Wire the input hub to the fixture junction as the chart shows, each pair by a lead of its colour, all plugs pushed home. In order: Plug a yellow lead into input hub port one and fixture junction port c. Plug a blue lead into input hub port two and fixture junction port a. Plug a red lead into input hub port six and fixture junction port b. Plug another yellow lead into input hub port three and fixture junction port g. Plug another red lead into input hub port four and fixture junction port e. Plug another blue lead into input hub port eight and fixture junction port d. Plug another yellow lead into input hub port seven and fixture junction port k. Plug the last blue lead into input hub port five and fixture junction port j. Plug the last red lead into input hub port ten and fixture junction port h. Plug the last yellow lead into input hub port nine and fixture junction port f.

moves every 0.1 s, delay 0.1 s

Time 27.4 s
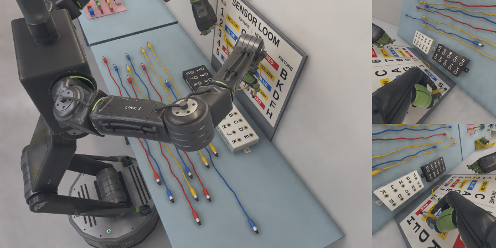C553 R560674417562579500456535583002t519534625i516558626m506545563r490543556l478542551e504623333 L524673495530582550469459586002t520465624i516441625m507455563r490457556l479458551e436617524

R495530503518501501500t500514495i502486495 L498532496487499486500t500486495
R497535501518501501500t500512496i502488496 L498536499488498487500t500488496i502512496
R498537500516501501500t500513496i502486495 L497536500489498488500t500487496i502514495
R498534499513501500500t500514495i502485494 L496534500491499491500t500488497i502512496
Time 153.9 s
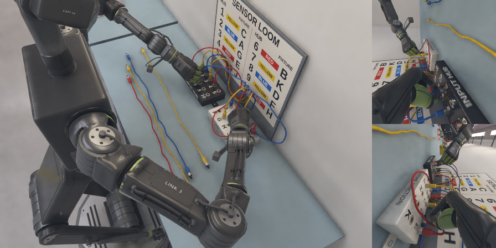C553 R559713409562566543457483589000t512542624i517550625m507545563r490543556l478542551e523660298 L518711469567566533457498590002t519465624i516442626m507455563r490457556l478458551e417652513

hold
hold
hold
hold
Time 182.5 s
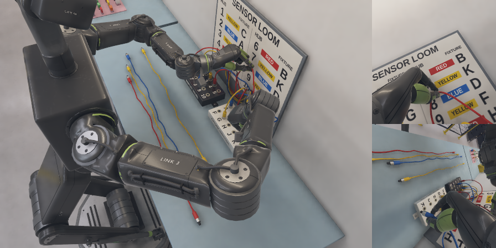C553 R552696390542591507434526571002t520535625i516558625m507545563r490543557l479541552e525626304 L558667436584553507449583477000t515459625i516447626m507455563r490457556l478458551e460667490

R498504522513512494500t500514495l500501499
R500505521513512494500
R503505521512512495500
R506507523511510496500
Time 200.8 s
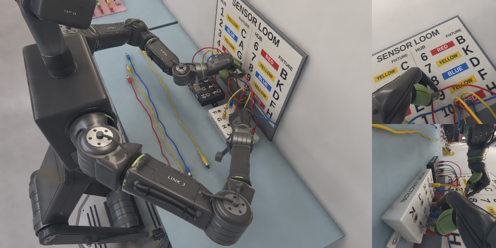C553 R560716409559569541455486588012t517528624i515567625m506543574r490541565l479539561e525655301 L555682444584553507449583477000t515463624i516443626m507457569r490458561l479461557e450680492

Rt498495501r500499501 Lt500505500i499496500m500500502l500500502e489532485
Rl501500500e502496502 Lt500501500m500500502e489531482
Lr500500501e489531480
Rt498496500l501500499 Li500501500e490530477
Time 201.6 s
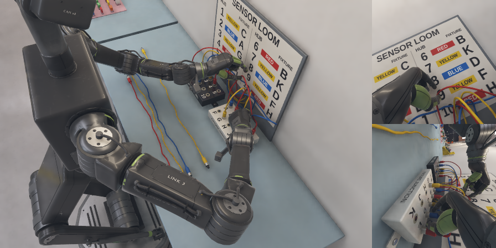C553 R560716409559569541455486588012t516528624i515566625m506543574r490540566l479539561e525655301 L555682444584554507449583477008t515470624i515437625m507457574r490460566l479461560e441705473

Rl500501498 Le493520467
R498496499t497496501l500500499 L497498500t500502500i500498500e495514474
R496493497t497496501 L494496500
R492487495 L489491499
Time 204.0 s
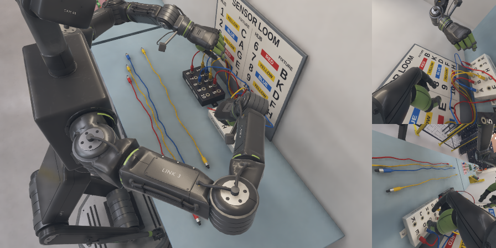C553 R540695392532593517420516558012t515528625i515566625m506543574r490540566l479539559e526636301 L532668450558581510437537569011t515472624i515435625m507457574r490460566l479461560e433657509

R486496487491492503500 L484500506512512508500
R486496486491492503500 L481501508512512508500
R485497485491493503500 L477502510512511508500
R485498485491493502500 L472503512511512508500
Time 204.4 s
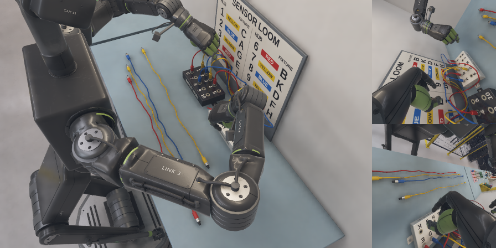C553 R534694386526596508413520546012t515528625i515566625m506543574r490540566l479539559e526634302 L524669454551585517448515584011t515472624i515435625m507457574r490460566l479461560e430651510

R484498485491493502500 L467506514510512509500
R487497488493494502500 L472505512508510508500
L486502506
R499499499499500501500
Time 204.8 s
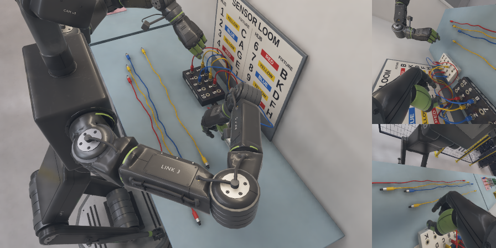C553 R528693380524597500409522535012t515528625i515566625m506543574r490540566l479539559e526633302 L512671459544587521461498592011t515472624i515435625m507457574r490460566l479461560e425649512

hold
hold
hold
R498499499
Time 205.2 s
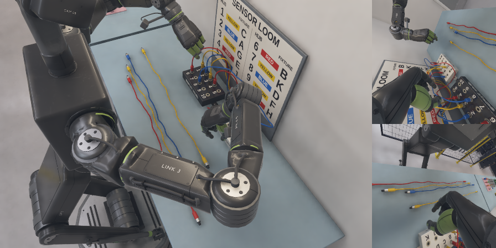C553 R529694380523597499409521536012t515528625i515566625m506543574r490540566l479539559e526633303 L513672459544588521461498592011t515472624i515435625m507457574r490460566l479461560e425649512

L499499498
R499500499 L499499498
hold
hold
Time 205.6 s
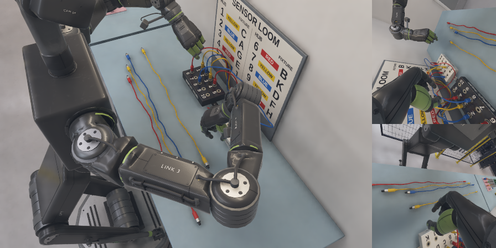C553 R529694380523597499409522536012t515528625i515566625m506543574r490540566l479539559e526633302 L512672459544587521461498592011t515472624i515435625m507457574r490460566l479461560e425649512

hold
R493498493496496501500e500494502 L481503508502506505500
R486498486492493502500 L464507517505511510500
R483498485491493502500 L457509520505513512500
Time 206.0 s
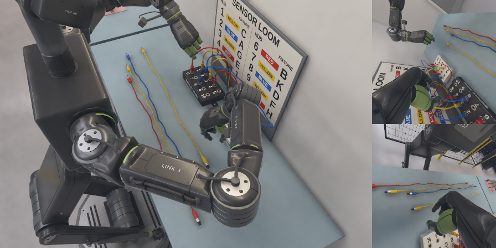C553 R526694377521598495407522529012t515528625i515566625m506543574r490540566l479539559e526631303 L505674463539590521469492595011t515472624i515435625m507457574r490460566l479461560e420649513

R484498485491493503500 L457509519504513513500
R485500485491492503500 L458510519504513513500
R487501485491492503500 L459510519504513513500
R487501486491493503500 L460510519503513514500
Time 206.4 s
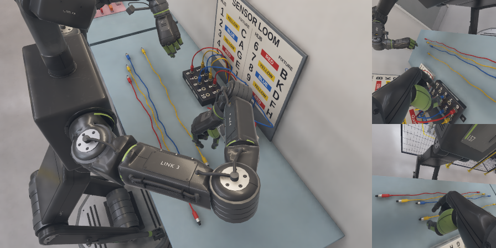C553 R519694370519597484403521516012t515528625i515566625m506543574r490540566l479539559e527630305 L486678471526594520490482598011t515472624i515435625m507457574r490460566l479461560e410648514

R486501486491493503500 L461510518503513514500
R487502487491493502500 L462511517504513514500
R488503487491492502500 L463511517504513514500
R489504489491492503500 L465511516504513514500e490496500
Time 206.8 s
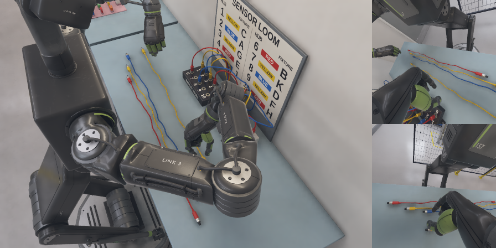C553 R514695364518595473402519502012t515528625i515566625m506543574r490540566l479539559e528630308 L470684479511597522513477596011t515472624i515435625m507457574r490460566l479461560e403648514

R491505490491493503500 L468511514504513514500e494497500
R492506490491493503500 L472511513504513514500
R492507491491493503500 L474512511504513513500
R493508493491493503500 L477512510504513513500
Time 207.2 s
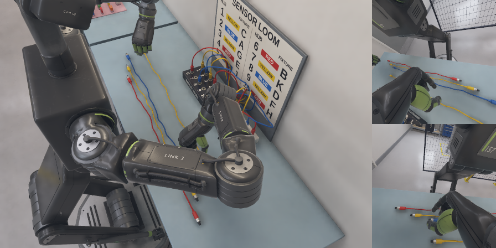C553 R510697360517591462402514488012t515528625i515566625m506543574r490540566l479539559e530631313 L456689486496596527536477590011t515472624i515435625m507457574r490460566l479461560e401647513

R495509493491492502500 L480512509503513513500
R496510494491492502500 L483513507503513514500
R497511495491493503500 L485513505504513513500e513504500
R497512496491493503500 L488513504504513513500e515495501
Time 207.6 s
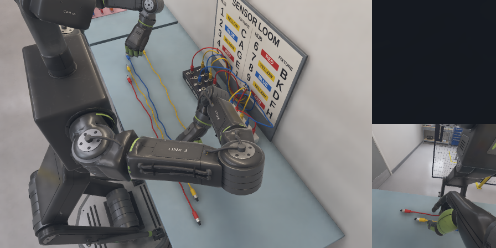C553 R509702357518586452403507476012t515528625i515566625m506543574r490540566l479539559e532634321 L448695490483593533558482580011t515472624i515435625m507457574r490460566l479461560e404650514

R498513496491492502500 L490513504504513513500e519489501
R499515496492493502500 L492513503504513513500e521489501
R499516496492493503500 L493514502504513513500e524491500
R499516496492493503500 L495515501504512512500e525494499
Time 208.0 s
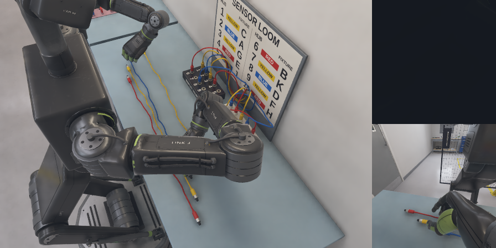C553 R508708356521580443407499465012t515528625i515566625m506543574r490540566l479539559e534639330 L444701492472586543575491565011t515472624i515435625m507457574r490460566l479461560e413645514

R499516497493494502500 L496517501504512512500e529498497
R500516497495496501500 L497519501503513513500e530502496
R500515497497497501500 L497520500503513512500e529505495
R500512497498498501500 L497521500503510509500e526506494
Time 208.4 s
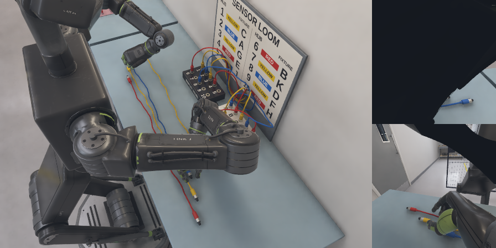C553 R509716355523575438409493458012t515528625i515566625m506543574r490540566l479539559e534645336 L443710494466577554587504550011t515472624i515435625m507457574r490460566l479461560e426646512

R500510497499498500500 L497521500502506506500e522504494
R499509497 L498517501501503503500e514503496
R499507498 L499512501e506505498
R500504499 L498506499e502504499
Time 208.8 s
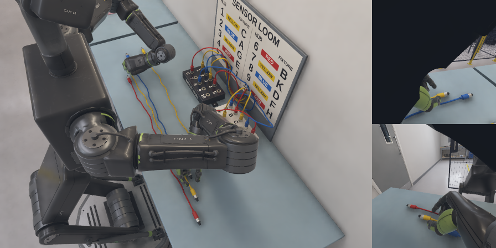C553 R509720354524574437410492457012t515528625i515566625m506543574r490540566l479539559e534648337 L442718495465574557589508545011t515472624i515435625m507457574r490460566l479461560e432648510

R500501499500500500500
R499499499
R499499499
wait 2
R500499499 L500498499
L501498499
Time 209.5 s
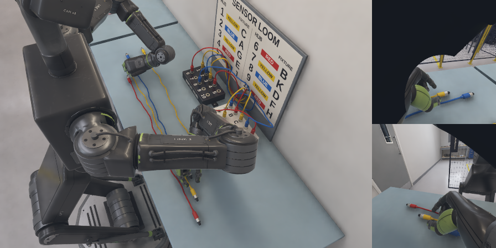C553 R509720354524574437410492457012t515528625i515566625m506543574r490540566l479539559e534648337 L442718494465574557589508545011t515472624i515435625m507457574r490460566l479461560e432648510

hold
hold
hold
R501501494500501500500 L495502502
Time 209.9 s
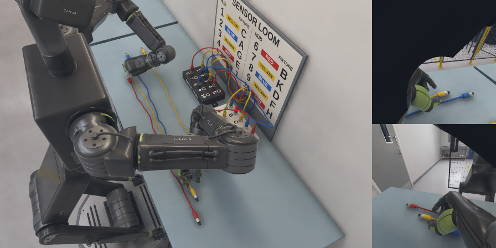C553 R509720354524574437410492457012t515528625i515566625m506543574r490540566l479539559e534648337 L443718495465574557589508545011t515472624i515435625m507457574r490460566l479461560e432648510

R502504488 L491504506500501501500
R501508487500501500500 L490508507
R501510490500501500500 L492510506
R501511494 L495512503
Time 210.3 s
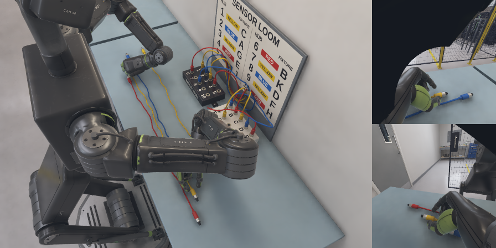C553 R510723349523574437409492458012t515528625i515566625m506543574r490540566l479539559e534649334 L439722498465574557589509544011t515472624i515435625m507457574r490460566l479461560e430649511

R500510497 L498511500
R500509499500500500500 L500508499
R500507499 L499506499
hold
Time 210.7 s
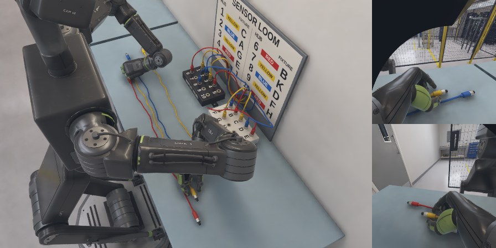C553 R510727349523574437409492459010t519530624i515566625m506543574r490540566l479539559e533652335 L439725498465575556589509544011t516472624i515435625m507457574r490460566l480461559e430651511

Rt495498500 L499505500
Rt494497500 Lt499500500l499500501
Rt495501500i500497500
Rt496505499i501493499m500500498r500500498l500500498 Lt498496500i500505500
Rt497510497i502489497m500500497r500500497
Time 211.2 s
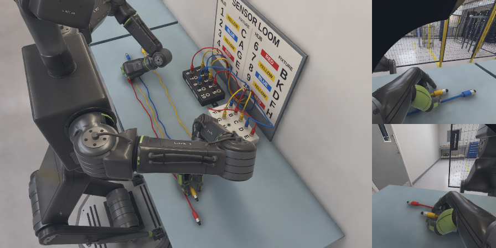C553 R510727349523574437409493458009t520530624i516565625m506543574r490540566l479539559e533652335 L439725497465575556590509544010t517471624i515435626m507457574r490460566l480461559e430651511

Rt497513496i502487496m500500497l501500497 Li500505500
Rm500500497r500500497 Lt499496500i501506500
Rm500500497r500500497l501501498 Li501505500
Rt497508498m500500497l500500498 Lt499496500i501506500
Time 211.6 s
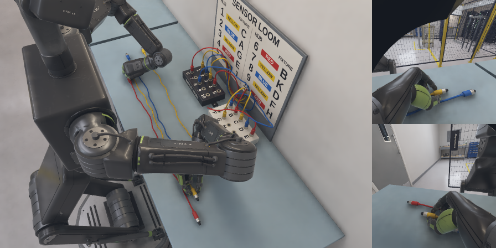C553 R510727349523574436409492459001t520535622i517559624m506543570r490540562l479540556e533652335 L439725497465575556590509544003t517468624i516442626m507457574r490460566l480461559e430651511

Rm500500497r500500497l500500498 Lt499497499i501504498l499500500
Rm500500497l500500498 Lt499492497i501509496m500500498r500500498l499500498
R499502499 Lt500487495i502514494m500500497r500500497
Rt497508498i501491498m500500497r500501498l500501498 Lt500486495m500500497l500500497
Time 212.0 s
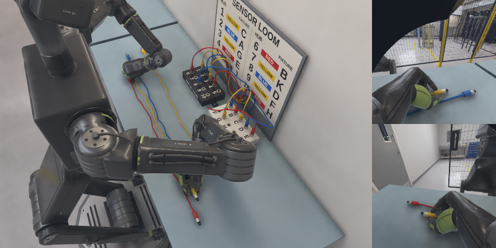C553 R510727349523574436409492459001t520535623i517560624m507543566r490540559l479540554e533652335 L439725497465575556590509544002t516467624i516443625m507457573r491460564l480461558e430651511

Lm500500497r500500497l500500497
Lt500487496m500500497r500500497
R499502499t497510497i501491497m500501499r499501498l500501499 Lm500500497r500500497l500500498
Lm500500497r500500497l500500498
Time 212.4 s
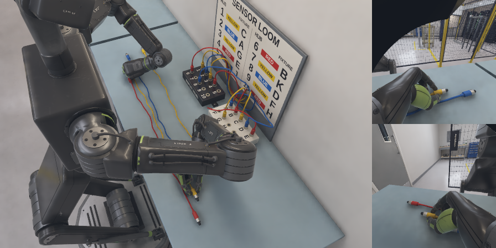C553 R510727349523574436409492459001t520535623i517559624m507544564r490541557l479541552e533652335 L439725497465575556589509544001t517466624i516443625m507457569r491460561l480461554e430651511

hold
Rm500501499r500502499l500500499 Lm500500497r499499498l499499499
hold
Lm500500497r499499499
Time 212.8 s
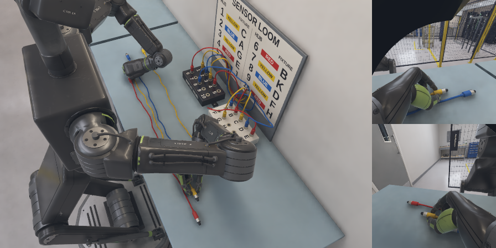C553 R510727349523574436409492459002t520535623i517559624m507545563r490543556l478542551e533652335 L439725497465575556589509544001t517466624i516443625m507457566r490460558l479460552e430651511

hold
Lm500499498r500499499l500499500
R499497500 L499497499
R499491501501501500500 L500490497500500500500
R498484502503504497500 L501483496499498496500m500499499r500499499l500499499
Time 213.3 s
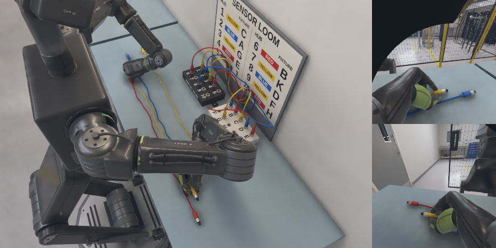C553 R510726349522574437409492459002t518535623i516559624m507545563r490543556l478541551e533651334 L439724497465575556589509544000t516465623i516445625m507456563r490459557l479459552e430650511

R497480502506507494500t500506499i500495499e501480487 L501479495500494492500t501491498i502509497
R497479502509509493500t500503500i499498500m500500501 L501479494501491489500t501495499i501505499r500499499
R499480503511511492500r500500501l501500501 L502480495501489487500t501496499i501504499m500500501r500499500l500500501
R501481504511512491500t501504499i501495499m500499502r500499502 L505480496501488486500
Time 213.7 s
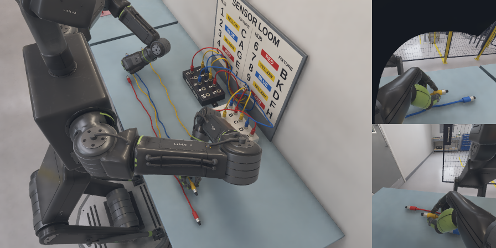C553 R509717351522579443404506471003t517535624i515561625m507545563r490543556l478542551e533642326 L440716495470580552584495555001t516466624i517444625m507455563r490458556l479459551e420645513

R502479505511512491500i501494498 L507478495501488486500t500495499i500507498m500501502r500499501
R503475507511511491500t501505499l500500501 L510475494501489486500i500506498l500500501
R504471509511511491500m500500501 L513471493501489486500e485486500
R506469510511512491500 L515469493501489486500t501493498
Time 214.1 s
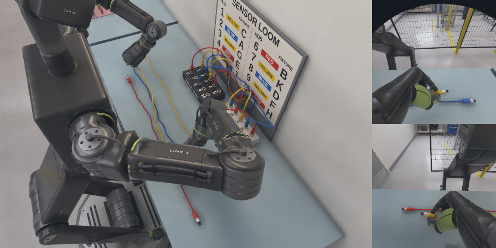C553 R511707355525585453403523491002t518535624i516560625m507544564r490542558l478541552e531634315 L445705493480585549570478568001t516466624i516444625m507456565r490457557l478459552e411640514

R507467511511512491500 L517467493501489486500
R508466512511511491500 L519466493501489486500
R510466513511511491500 L521466493501489486500
R513468513510512491500 L523467494501489486500
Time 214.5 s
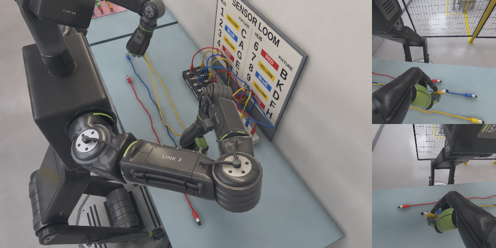C553 R515692361529588463408536513002t518535624i516560625m507544565r490542558l478541552e527626307 L454691490490588547551464578001t516465624i516444625m507456565r490457558l478459552e407635514

R516469513510512491500 L526468496501488486500
R521471513511511491500e492487490 L529471499501489486500
R527473513511511491500e492487490 L534474501501489486500
R533476513511511491500e495493494 L539477504501489486500e513487498
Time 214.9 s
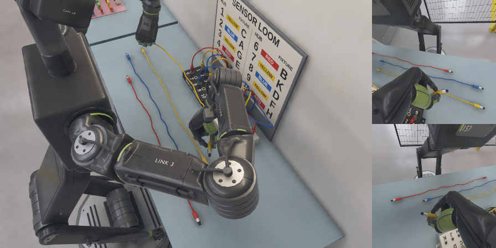C553 R525680368535589471417544535002t518535624i516560625m507544565r490542558l478541552e523621302 L467678489501588548528454584001t516465624i516444625m507456565r490457558l478459552e409631513

R539479513511511490500e497497496 L543479508501489486500t502493498i501507498e516488497
R543482512510511491500t501506498e498498499 L545481510501490486500t502492498i501508498e518491498
R544484512510511491500t502507498i501494499e500499501 L546484511501490487500t502491497i502510497m500500499r499500499l500500499e520493497
R544484513510510491500t502509497i501492498m500501499r500501499l501500499e501499503 L547486512501490487500t502489497i502511496e521493496
